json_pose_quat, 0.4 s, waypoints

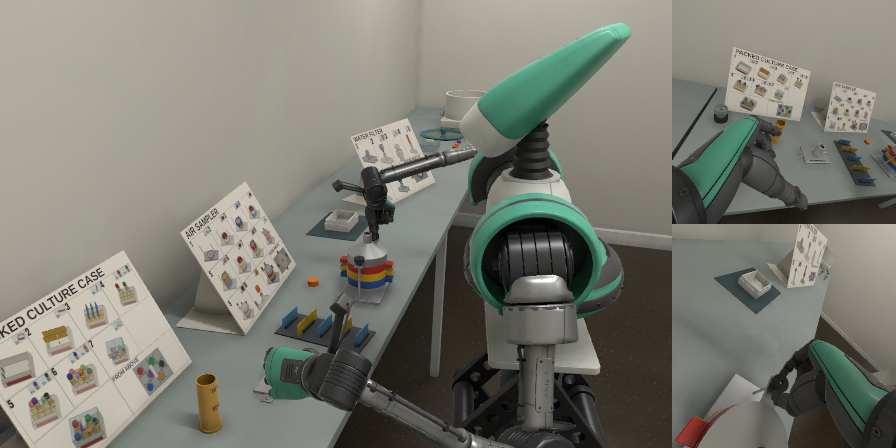R 362 -562 131, 0 -1 -100, -9 -100 1, 12, tips 15 28 124, 15 65 125, 6 45 63, -10 43 56, -22 41 51. L 377 284 242, 0 -82 -57, -100 1 -1, 68, tips 15 9 124, 15 -103 125, 6 -44 74, -10 -40 66, -21 -39 60. Base. Camera 154 1136 828, 17 -92 -36, -98 -18 -1
{"right": {"position": [0.362, -0.562, 0.131], "rotation": [0.004, 0.999, -0.044, -0.002], "gripper": 0.012, "thumb": [0.015, 0.028, 0.124], "index": [0.015, 0.065, 0.125], "middle": [0.006, 0.045, 0.063], "ring": [-0.010, 0.043, 0.056], "little": [-0.022, 0.041, 0.051]}, "left": {"position": [0.377, 0.284, 0.242], "rotation": [0.328, 0.622, -0.630, 0.329], "gripper": 0.068, "thumb": [0.015, 0.009, 0.124], "index": [0.015, -0.103, 0.125], "middle": [0.006, -0.044, 0.074], "ring": [-0.010, -0.040, 0.066], "little": [-0.021, -0.039, 0.060]}, "base": [0.000, 0.000, 0.000]}

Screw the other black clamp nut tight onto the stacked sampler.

{"right": {"position": [0.364, -0.562, 0.130], "rotation": [0.005, 0.955, 0.296, -0.002], "gripper": 0.017, "thumb": [0.015, 0.025, 0.124], "index": [0.015, 0.068, 0.125], "middle": [0.006, 0.044, 0.063], "ring": [-0.011, 0.042, 0.056], "little": [-0.021, 0.040, 0.052]}, "left": {"position": [0.378, 0.284, 0.242], "thumb": [0.015, 0.010, 0.124], "middle": [0.006, -0.044, 0.073], "little": [-0.022, -0.039, 0.060]}}
